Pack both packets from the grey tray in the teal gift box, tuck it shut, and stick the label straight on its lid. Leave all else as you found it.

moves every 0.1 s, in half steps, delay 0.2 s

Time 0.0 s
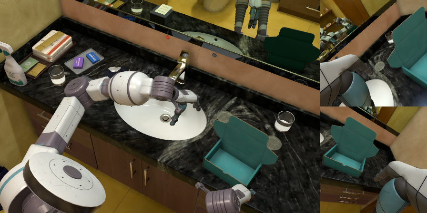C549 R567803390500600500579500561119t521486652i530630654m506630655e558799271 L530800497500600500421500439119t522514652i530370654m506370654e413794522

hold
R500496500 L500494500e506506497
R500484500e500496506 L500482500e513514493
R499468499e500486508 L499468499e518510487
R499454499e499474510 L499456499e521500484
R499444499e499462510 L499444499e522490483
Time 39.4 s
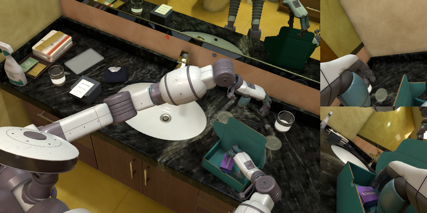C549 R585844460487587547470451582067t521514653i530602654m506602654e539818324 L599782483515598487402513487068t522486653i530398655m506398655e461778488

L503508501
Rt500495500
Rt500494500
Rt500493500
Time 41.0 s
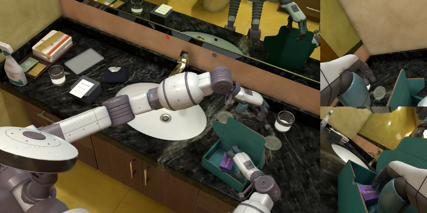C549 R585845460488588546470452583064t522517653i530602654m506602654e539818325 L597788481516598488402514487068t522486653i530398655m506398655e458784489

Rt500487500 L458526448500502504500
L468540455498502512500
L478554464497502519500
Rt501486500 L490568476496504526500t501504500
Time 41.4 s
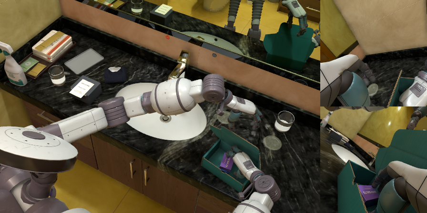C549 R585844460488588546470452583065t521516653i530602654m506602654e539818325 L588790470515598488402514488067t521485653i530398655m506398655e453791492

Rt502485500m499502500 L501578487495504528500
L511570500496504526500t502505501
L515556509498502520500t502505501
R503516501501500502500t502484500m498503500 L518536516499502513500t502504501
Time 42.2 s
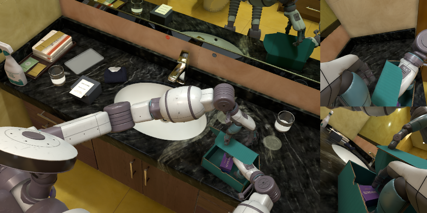C549 R585844460488587547470452582066t521516653i530602654m505602655e539819325 L586807466488598484401487492072t525490654i530398655m506398655e460789485

Rm501499500 L509502511t495496500
L497490508501500493500t494495499
L485474511503498486500
Rt501483499 L475462528502498480500t495496499e453522548
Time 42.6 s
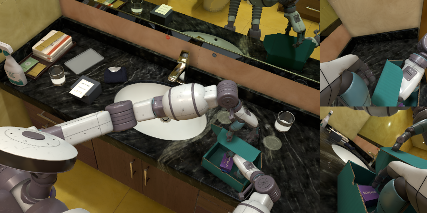C549 R585844460488587547470452582067t522515653i530602654m505603655e539818325 L588806469487598484401485491071t524489654i530398655m506398655e462786483

L470456547501498478500e445518556
L471460569501494476500
L475468584498490475500t499500500
Rt501485500 L483482603493484473500t500501500
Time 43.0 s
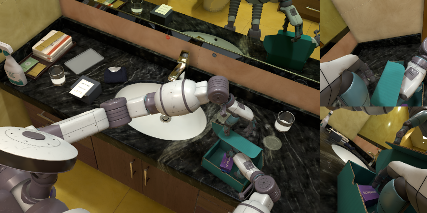C549 R585844460488587547470452582067t522514653i530602654m506602655e539819325 L584798474499599486401498489066t519484653i530398655m506398655e454789491

Rt501486500 L492500610488478472500t502502501
Rt501487499 L501544589490482481500t503502501
Rt501487499 L506576556495488487500
Rt501488499 L509582527
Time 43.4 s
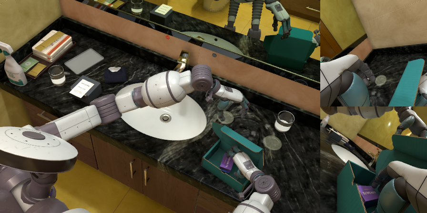C549 R585844460488588547470452582068t522514653i530602654m506602655e539818325 L580794493519597483404515478067t519485653i530398655m506398655e442796500

Rt501489500 L504562509
Rt500490500 L488534492e478520505
Rt500490500 L471518478
Rt500490500 L461510464
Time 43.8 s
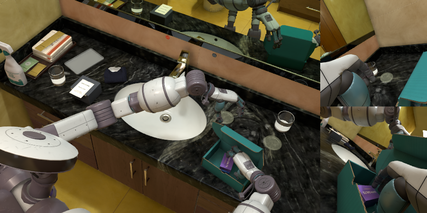C549 R585844460488588547470452582067t522514652i530602654m506602655e539818325 L581807500526595481406520473068t521486654i530398655m506398655e437805500

L463510453
Rt500491500 L480510443
L504506438
Rt500492500 L525504442t503502500
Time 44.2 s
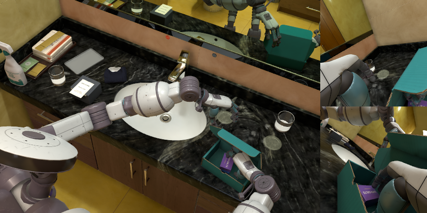C549 R585844460488588547470452582067t522514652i530602654m506602655e539818325 L574810493526595482406521473067t521485654i530398655m506398655e431811501

Rt500493500 L533502455
L527500476t507499500
Rt500495501 Lt508497500
Rt500496501 Lt509496500
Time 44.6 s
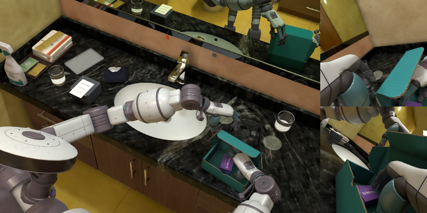C549 R585844460488588546470452582069t522512652i530602654m506602655e539818324 L576810483525595482406520473070t516489653i530398655m506398655e434812498

L506500498t509496500
R499518503t500497501 L504500498t509496500
L493502503498494501500t509496500
Rt500498500 L477502512498490501500
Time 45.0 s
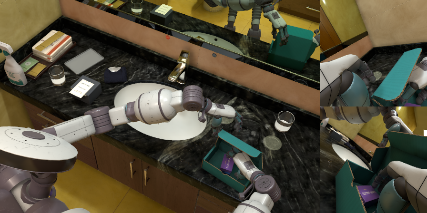C549 R585844460488588546470453583069t521513653i530602654m506602655e540818324 L577810482525595482406520474069t519488653i530398655m506398655e435812497

Rt500497500 L470502526499492498500
R497514503t500497500 L468498537501498491500
R497496499503498501500 L466494538505512476500t502499501e434526528
R497474493505498502500 L461488532510522461500t500500501
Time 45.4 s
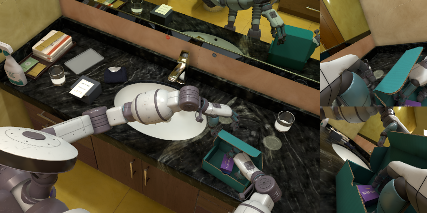C549 R585844459488588546470453583067t521514653i530602654m506602655e540818324 L573810484527595483407521470066t525484653i530398655m506398655e431814499

R497440477514508507500 L455482528512528451500t496502501
R495418458520522511500t500502500 L452478520510532448500t495502500
R498418444526536515500e474510392 L454480515512532445500t495502500
R498434438526540520500e468506383 L463482509510530448500
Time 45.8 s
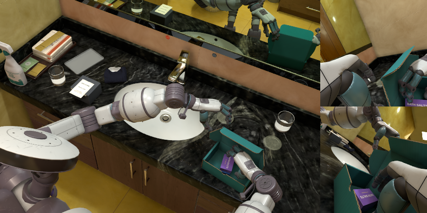C549 R585839458487586549472449581070t521512653i530602654m506602655e539818321 L566808491546587484412544483066t526484654i530398655m506398655e415821504

R504458427503526516500 L482490493506520463500
R511476417474504515500t500501500 L501494478502512480500
R531480415456490514500 L508500477501506491500
R552480417452488514500
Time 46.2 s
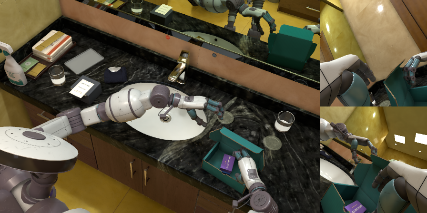C549 R584825446491579561496438579068t522513653i530602654m506602655e535817299 L559803492569569478430571503068t521486654i530398655m506398655e399827507

R577466430460498513500
R595456442470506511500e537434530
R605452451475512508500
R605452462477512508500 L502500499
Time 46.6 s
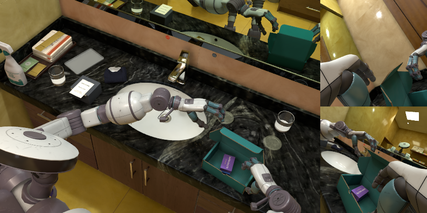C549 R594821429481591536497463593067t522514653i530602654m506602655e542802298 L560802489571566477433574505068t521486654i530398655m506398655e399828506

R595464508483510507500
R583476558489506505500
R566492598
R548498614
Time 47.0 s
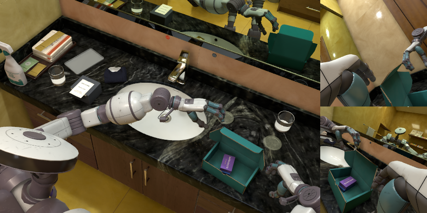C549 R615812422477594524507477597067t522514653i530602654m506602655e549791310 L560802489571566477433574505068t521486654i530398655m506398655e399828506

R515502607e507474603
R485498589
R467498560
R461500541
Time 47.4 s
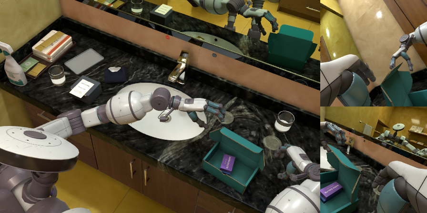C549 R625811442475594522508480598067t522514653i530602654m506602655e553785337 L561803490571566477433574505068t521486654i530398655m506398655e399828506

R476502519
hold
R500502500
R498500501
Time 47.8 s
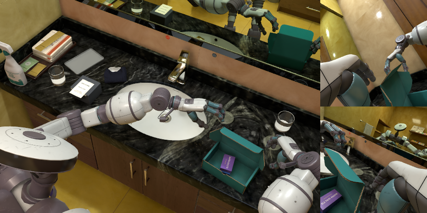C549 R618810451477595521508480598067t522514653i530602654m506602655e553786339 L560802489571566477433574505068t521486654i530398655m506398655e399828506

hold
hold
hold
L500500500
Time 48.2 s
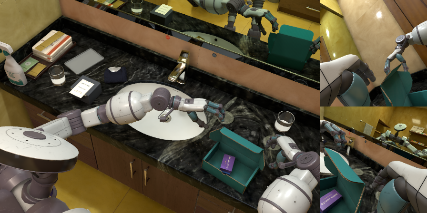C549 R618810452477595522508480598067t522514653i530602654m506602655e553786339 L560802489571566477433574505068t521486654i530398655m506398655e399828506

R501500502 L499498498
hold
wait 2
R489500505 L510502487501502502500
R478502509 L523504473500506504500
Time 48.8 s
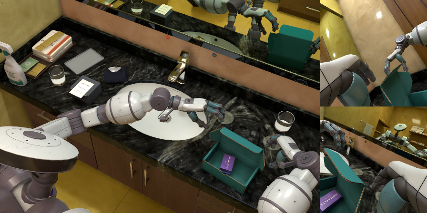C549 R618810452477595522508480598067t522514653i530602654m506602655e553786339 L560802489571566477433574505068t521486654i530398655m506398655e399828506

R469504515 L534504462501510506500
R468504516 L536504461501512506500
R467504519500502500500 L535502465501512508500
R468502518 L531504470502512510500
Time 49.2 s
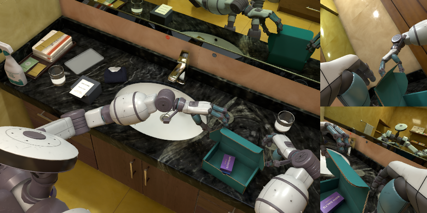C549 R613811454477595522508480598067t521514653i530602654m506602655e552788338 L565803483568569474431572509068t521486654i530398655m506398655e404827505

R471504513500500500500 L522504471501514508500
R472508505 L513510470501518506500t501499499
R476516495e498508475 L497518468501522502500t501498499
R482522484 L484522468499524498500
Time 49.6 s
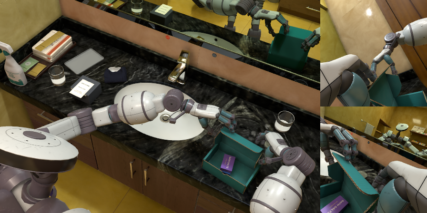C549 R607811457478595521508480598068t521514653i530602654m506602655e552790336 L570804476561573468428567516069t521487654i530398655m506398655e413823504

R484526477 L477528466497526497500
R482530479t501502501 L478532468496528495500
R487534479t502502501 L481538471498530494500
R488534481 L482542473500528500500
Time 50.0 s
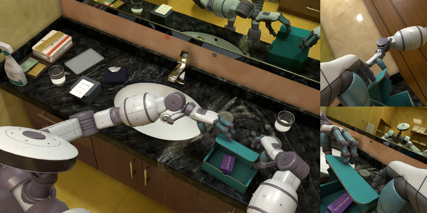C549 R603816453478595522508480598068t520514653i530602654m506602655e551793330 L567808469555572458433568528068t521486653i530398655m506398655e414825501

R493534483 L485540474509524516500t501498501i499501500
R499530483 L486536473519522533500e528444530
R509516485 L488532472530516544500e540414542
R517502489t502502499 L491532473534510551500t501500500m500502500
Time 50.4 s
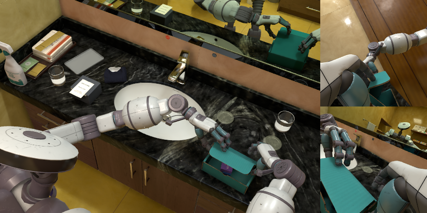C549 R601823450477595522508480598068t521513654i530602654m506602655e549797324 L562815464544575451437565542069t521486653i530397655m506396655e417827498

R522490495 L495528478535506546500t500501500i500501500
R521488498t501501499 L497524484527504538500m500503500
Rt499499500 L499516492516502522500
R506496499 L499504498m500503499
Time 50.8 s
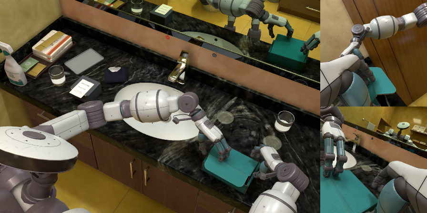C549 R604823448477595522508479598066t523516653i530602654m506602655e549797324 L559823459513594468425531558067t522485653i529398655m506397655e425811505

hold
hold
Lm500499500
hold
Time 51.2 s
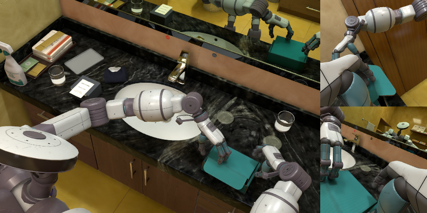C549 R605822448477595522508480598067t522514653i530602654m506602655e550796325 L559824459507596472423524560066t522485653i530398655m506400654e429806505

L501502497m500498501
L501502497
hold
hold
R510492504t499498500i500502500m500501500 L506484504499492498500t500502500i500498500m501497501
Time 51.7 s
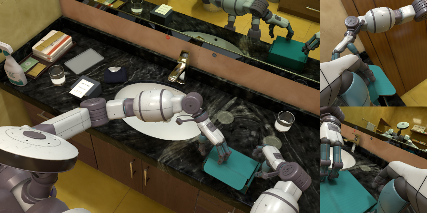C549 R605822448477595522508480598067t522514653i530602654m506602655e550796325 L559824458508596472423524560067t522485653i530398655m506399654e429806505

R522478510t499496500i500504500m500503500 L510464513496486495500t500504500i500496500m501495501
R523462514497496499500i500503500 L512446528490488487500m500495500
R513448514497490497500t500498500 L513444540488490481500i500497500
R492426508491478493500e516446539 L515462555487482486500m500500499e478502514
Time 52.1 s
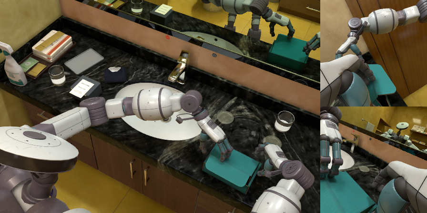C549 R608819449477595522508480598071t521512653i530604654m506604655e550795327 L561819460512595471421527555072t522488654i530396655m506395655e428806505

R470406502487468490500e517434536 L517484565492470497500
R447402503483470490500 L516512563498456512500i500501500m500501500
R430418510478480490500 L514528559502448521500
R416458523476506490500 L515540555505444526500
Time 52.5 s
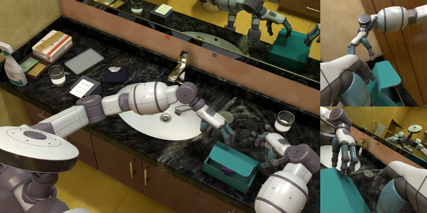C549 R606803450479597512491486599073t521511653i530605654m506605654e553785335 L564812471522592467415535539075t522489654i530394655m506394654e424806508

R406500534475530493500 L516544552505444528500
R402528540476542495500 L517550545505448526500
R406526540479542496500e501496491 L519556535505456522500
R425522534483534496500 L515562520505472513500
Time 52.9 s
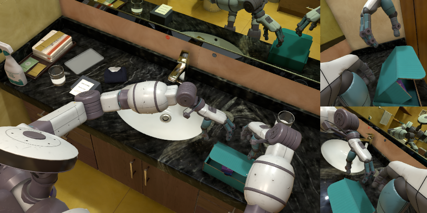C549 R588797454485599496499504600073t521511653i530605654m506605654e554779335 L567821482515596476402517504075t522489653i530395655m506394655e423801511

R448514522490524496500 L512562503505486507500
R474508511495512498500 L510558493
L509548492
L505530496e500506496
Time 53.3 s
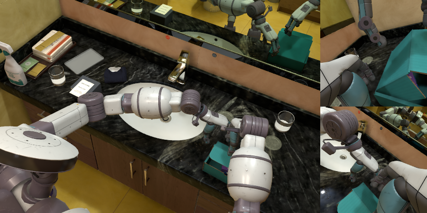C549 R574801460487599489521514597073t521511653i530605654m506605654e555778335 L570833486511597480401508487074t522489653i530395655m506394655e426802509

L501512497500500500500
hold
hold
hold
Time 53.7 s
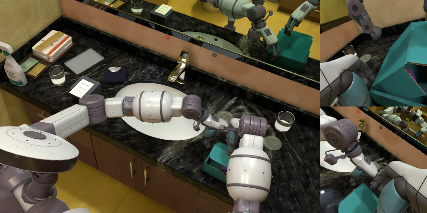C549 R574801460487599489522514597073t521511653i530605654m506605654e554778335 L571838485511598480401508487074t522489653i530395655m506394655e426804507

hold
L501498502
hold
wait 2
R498512494504500500500 L501504493
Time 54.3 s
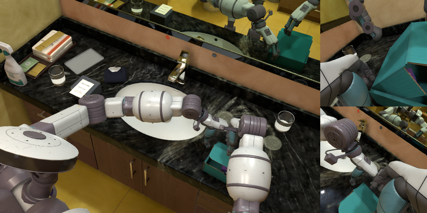C549 R574801460487599489522514597073t521511653i530605654m506605654e554778335 L571838485511597480401508487074t522489653i530395655m506394655e426804507

R495526487508500499500 L505506485500498500500
R494538481510500498500 L506508478500496500500
R496540480512500497500 L505506481
R497542484514500496500 L502504488500498500500
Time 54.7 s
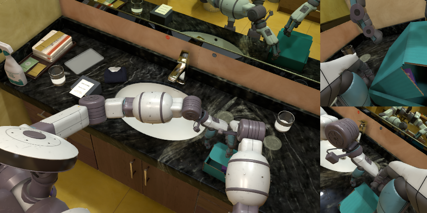C549 R573805458488599492522510597073t521511653i530605654m506605654e554780332 L571839483511597480401508486074t522489653i530395655m506394655e427805507

R499544492516500497500 L500502496
R502544499514500498500
R507544506512500497500
R510542513504500498500
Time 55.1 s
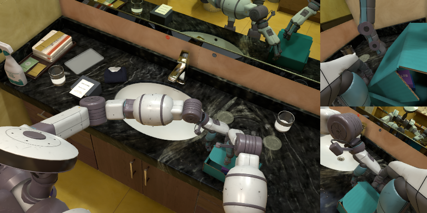C549 R573813456490599502522500598074t521510653i530605654m506605654e552787323 L572839481511597481401508485075t522489653i530395655m506394655e427806506

R510540519496500502500e500506522
R509532520494500502500t499503500
R510526518
R506524508502500499500t500505500
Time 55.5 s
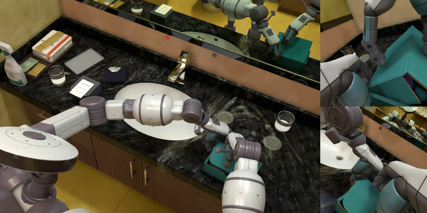C549 R575821459490599503522499598077t522507653i530605654m506605654e551791323 L572839481511597481402508485075t522489653i529394655m506394655e427806506

R503526503506500498500t500506500 Li501502500
R498528496507500497500t500507500
R498528494508500499500t499508501 Li502503500
R496526491508502499500t499509501
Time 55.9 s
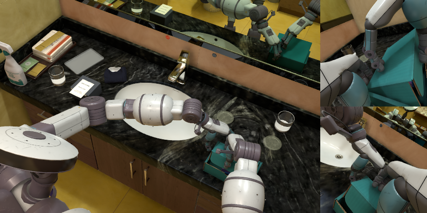C549 R576826460490599504522498598077t522507653i530605654m506605654e551792324 L572839481511597481402508485075t522489653i529393655m506394655e427806506

R495524489508502499500
R497522493t500505500i500499500 Li501504500
R498516496t500506500i500495500m500497500
Rt501511499i500492500m500495500
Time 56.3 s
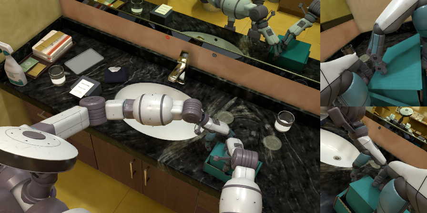C549 R575829459492599511523491597077t521509654i530606654m506607654e549796319 L572839481511597481402508484075t522489653i530393655m506394655e427806506

Rt501517499i500489500m500493500 Li501504500
hold
Rt501513500 Li501504500
Rt501508500i500492500
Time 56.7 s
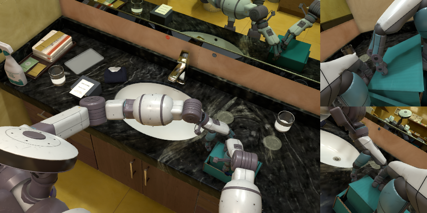C549 R575829459492599512523490597072t521512653i530603655m506605654e549796318 L572839481511597481402508484074t522489653i530395654m506394655e427806506

Rt501505500i500494500
Rt501504500i500495500m500497501
R499514494488500498500t501500500i500499500m500500501
R500514489485500495500t501494500i500506500m500506501
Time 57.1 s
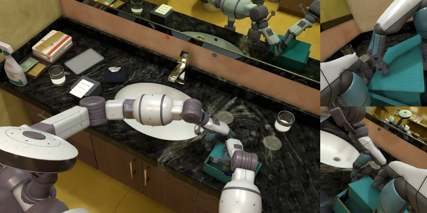C549 R575829459492599513523490597071t521512653i530603655m506604654e549797318 L572839481511597481402508485074t522489653i530395654m506394655e427806506

R502516488481500497500t500491500i500511500m499510501
R502516490481500497500t499492500i500511500m499509501 Li500502500
R502512495480500500500t499495500i499508500m499507501
R501506497482500503500t500498500i500503500m499504500
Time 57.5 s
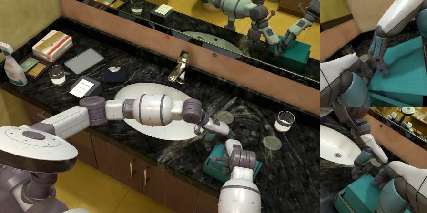C549 R575830457494600506522495597088t522503653i530612655m506612654e549795318 L572839481511597481402508485074t522489653i530396654m506394655e427806506

R500504500483498505500i500499500m499503500
R501506502482498503500t500501500 Li500501500
R501510502482500503500i500499500
R501510502484500504500m500501501 Li500500501
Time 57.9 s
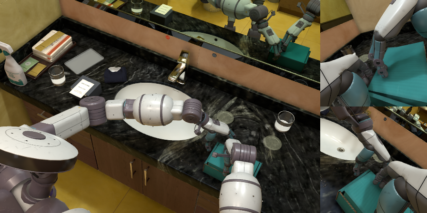C549 R575830456494600496521505598096t522500653i530616655m505617654e550793323 L572839481511597481401508485074t522489653i530396654m506394655e427806506

Rm500500501
R500510500494500502500
Rm500500501
Li500500499
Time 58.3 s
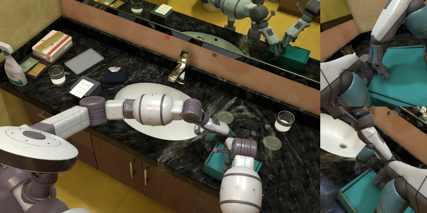C549 R575831456492599489521512597095t521500653i530615655m506617654e551792327 L572839481511597481401508485074t522489653i530396655m506394655e427806506

Rt500502500i500499500m500498501 L501498502t500499500i500497499m500502500
Rt500505500i500495500m500495500 L500480504t500498500i500499500m500501500
Rt500508500i500492500m500491500 L495456509t500494500i500502500m500502500
Rt500510500i500490500m500488500 L484430513502498499500t500490500i500506500m500503500
R500504496t500501500i500499500m500499501 L466418521506494498500t499500500i500500499m500501500e473466533
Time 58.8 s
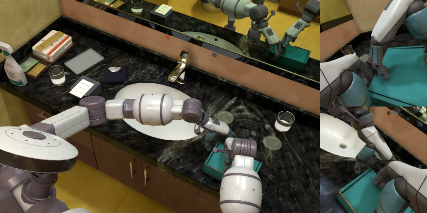C549 R575831457493599490521512597092t522502653i530614655m506616654e551792328 L571838481511597481401508485074t522489654i530394655m506395655e427805506

R505488496t500508500i500495500m500498501 L425434534511484495500t500503500i500501500e430478549
R512470497t501519499i500488500m500494500 L385460547516476491500t500505500i500499500e389498556
R531446502497494499500t501530497i500480499m500489499 L358480554519470490500e362510554
R551432502497488499500t501528495i500481497m500487498 L348486556519470490500e355508547
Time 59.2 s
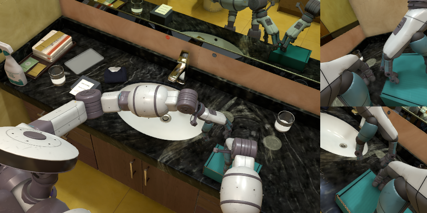C549 R575831456492599489521513597077t522510653i530607655m506608654e551791328 L564823486514598485403511480068t521485654i530397654m506397655e421800513

R569434503497482497500t499487501i500507500m500500501 L345492555518472492500e351504539
R582442504497478497500 L348492556517476493500e349500529
R587448506498474496500m500506501 L348492556516478496500e347488524
R587448506498474496500 L347492559514482496500e344474516
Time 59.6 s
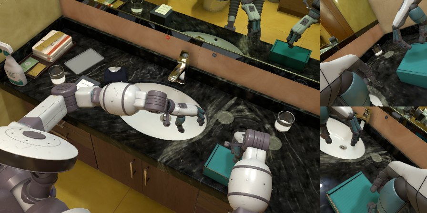C549 R585819456494599487514514598036t522536651i530588653m506596653e553785333 L534819498524597503410523463070t522487654i530397655m506397655e391801523

R585448505498474494500t500498500 L347492559510486498500e339462510
R582450504498476494500 L347492559507488497500e331450500
R565460505498480494500 L349492558507488497500e330438489
R547474504498486496500 L353490558507488497500e332424478
